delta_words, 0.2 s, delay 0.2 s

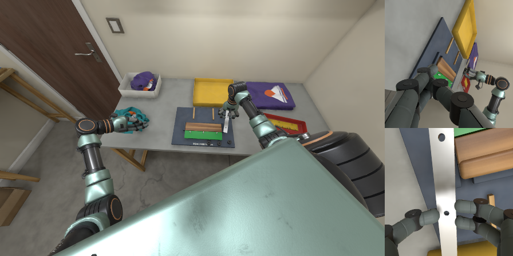R 225 677 508, 0 100 0, -97 0 24, 18, tips 0 -20 130, 12 15 131, -12 15 131. L -252 546 386, 69 50 52, 40 -87 30, 0, tips 0 -26 139, 12 -24 156, -12 -20 154. Base. Camera 1554, 0 85 53, 100 0 0

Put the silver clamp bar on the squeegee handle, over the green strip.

R left 56 up 2 near 18 cw 30 close 15t500508496i500494497m500494497 L left 1 tipaway 0t500493493i500506499m500505500 B500500500
